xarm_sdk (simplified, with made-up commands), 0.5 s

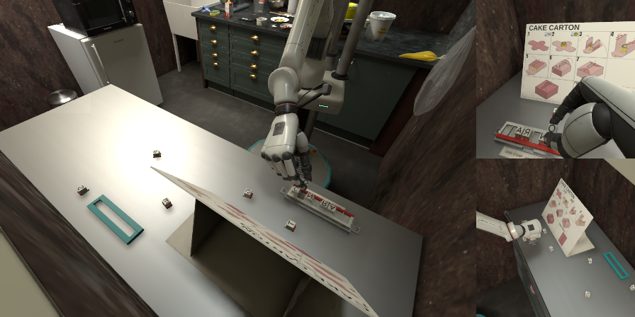R 719 83 89, 21 56 -80, 95 -29 5, 5, tips 21 47 176, 22 82 178, 10 63 90, -14 60 79, -31 59 72. Base. Camera 1152 39 585, -65 -24 -72, -34 94 1
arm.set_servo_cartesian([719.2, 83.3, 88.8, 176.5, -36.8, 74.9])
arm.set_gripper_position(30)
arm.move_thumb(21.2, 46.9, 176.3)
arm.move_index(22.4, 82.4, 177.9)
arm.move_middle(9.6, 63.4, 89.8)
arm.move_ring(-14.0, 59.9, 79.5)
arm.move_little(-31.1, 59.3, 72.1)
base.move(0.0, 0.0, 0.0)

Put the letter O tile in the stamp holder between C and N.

arm.set_servo_cartesian([718.5, 83.3, 75.5, 176.4, -36.8, 74.8])
arm.set_gripper_position(0)
arm.move_thumb(22.4, 62.4, 171.5)
arm.move_index(24.4, 67.4, 172.9)
arm.move_middle(9.6, 63.3, 89.6)
arm.move_ring(-14.5, 59.6, 79.5)
arm.move_little(-30.4, 59.1, 72.8)
